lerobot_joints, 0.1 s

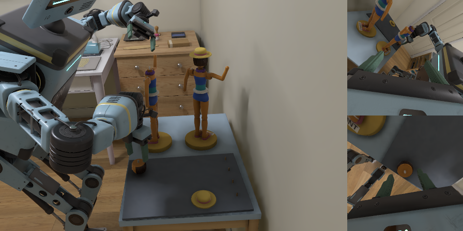R joints 109 48 -93 126 76 -84 24, 402 -181 88, 1 1 -100, 82 -57 0, 63. L joints 98 91 -55 123 151 -62 -19, 387 261 365, 9 -90 -43, -71 -36 60, 110. Torso joints 354. Base. Camera 595 -1066 741, -6 87 -49, 100 4 -5
{"right_j1.pos": 108.6, "right_j2.pos": 47.6, "right_j3.pos": -93.4, "right_j4.pos": 125.9, "right_j5.pos": 75.6, "right_j6.pos": -84.1, "right_j7.pos": 23.8, "right_grip.pos": 57, "left_j1.pos": 98.4, "left_j2.pos": 90.6, "left_j3.pos": -54.6, "left_j4.pos": 122.5, "left_j5.pos": 150.5, "left_j6.pos": -62.1, "left_j7.pos": -19.0, "left_grip.pos": 100, "t1.pos": 354.0, "forward.pos": 0.0, "left.pos": 0.0, "turn_left.pos": 0.0}

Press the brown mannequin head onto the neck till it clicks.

{"right_j1.pos": 106.1, "right_j2.pos": 47.2, "right_j3.pos": -94.6, "right_j4.pos": 124.6, "right_j5.pos": 72.6, "right_j6.pos": -82.5, "right_j7.pos": 24.4, "right_grip.pos": 57, "left_j1.pos": 98.4, "left_j2.pos": 90.6, "left_j3.pos": -54.6, "left_j4.pos": 122.5, "left_j5.pos": 150.5, "left_j6.pos": -62.1, "left_j7.pos": -19.0, "left_grip.pos": 100, "t1.pos": 354.0, "forward.pos": 0.0, "left.pos": 0.0, "turn_left.pos": 0.0}
